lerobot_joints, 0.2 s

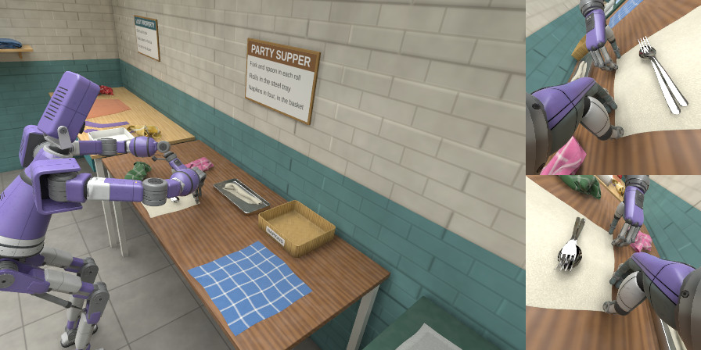R joints 115 32 -96 65 113 -46 -50, 650 -99 16, 11 -1 -99, 34 94 3, 37, tips 14 21 124, 21 73 125, 4 73 125, -12 74 122. L joints 101 29 -68 63 92 -58 -49, 656 92 16, 11 0 -99, -33 94 -4, 38, tips 14 -21 125, 21 -73 125, 4 -73 125, -12 -74 122. Torso joints 343. Base. Camera -11 -1414 937, 57 68 -46, 79 -61 7
{"right_j1.pos": 114.6, "right_j2.pos": 31.9, "right_j3.pos": -95.8, "right_j4.pos": 65.3, "right_j5.pos": 112.7, "right_j6.pos": -45.6, "right_j7.pos": -50.0, "right_grip.pos": 39, "right_thumb_x.pos": 14.1, "right_thumb_y.pos": 20.6, "right_thumb_z.pos": 124.5, "right_index_x.pos": 20.8, "right_index_y.pos": 73.0, "right_index_z.pos": 125.4, "right_middle_x.pos": 4.4, "right_middle_y.pos": 73.1, "right_middle_z.pos": 125.3, "right_ring_x.pos": -12.2, "right_ring_y.pos": 73.7, "right_ring_z.pos": 121.8, "left_j1.pos": 100.8, "left_j2.pos": 28.5, "left_j3.pos": -68.0, "left_j4.pos": 62.8, "left_j5.pos": 91.7, "left_j6.pos": -58.4, "left_j7.pos": -48.5, "left_grip.pos": 39, "left_thumb_x.pos": 13.9, "left_thumb_y.pos": -20.8, "left_thumb_z.pos": 124.5, "left_index_x.pos": 20.9, "left_index_y.pos": -73.2, "left_index_z.pos": 125.5, "left_middle_x.pos": 4.4, "left_middle_y.pos": -73.3, "left_middle_z.pos": 125.2, "left_ring_x.pos": -12.4, "left_ring_y.pos": -73.8, "left_ring_z.pos": 121.7, "t1.pos": 343.4, "forward.pos": 0.0, "left.pos": 0.0, "turn_left.pos": 0.0}

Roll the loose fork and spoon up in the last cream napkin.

{"right_j1.pos": 114.1, "right_j2.pos": 31.7, "right_j3.pos": -95.6, "right_j4.pos": 64.8, "right_j5.pos": 113.0, "right_j6.pos": -45.4, "right_j7.pos": -50.6, "right_grip.pos": 33, "right_thumb_x.pos": 15.1, "right_thumb_y.pos": 24.6, "right_thumb_z.pos": 124.5, "right_index_x.pos": 20.8, "right_index_y.pos": 69.5, "right_index_z.pos": 125.4, "right_middle_x.pos": 4.4, "right_middle_y.pos": 69.6, "right_middle_z.pos": 125.3, "right_ring_x.pos": -12.2, "right_ring_y.pos": 69.7, "right_ring_z.pos": 121.8, "left_j1.pos": 100.5, "left_j2.pos": 28.2, "left_j3.pos": -68.0, "left_j4.pos": 62.2, "left_j5.pos": 91.9, "left_j6.pos": -58.2, "left_j7.pos": -49.1, "left_grip.pos": 33, "left_thumb_x.pos": 15.4, "left_thumb_y.pos": -24.3, "left_thumb_z.pos": 124.5, "left_index_x.pos": 20.9, "left_index_y.pos": -69.2, "left_index_z.pos": 125.5, "left_middle_x.pos": 4.4, "left_middle_y.pos": -69.8, "left_middle_z.pos": 125.2, "left_ring_x.pos": -12.4, "left_ring_y.pos": -70.3, "left_ring_z.pos": 121.7, "t1.pos": 343.1, "forward.pos": 0.0, "left.pos": -0.1, "turn_left.pos": 0.0}
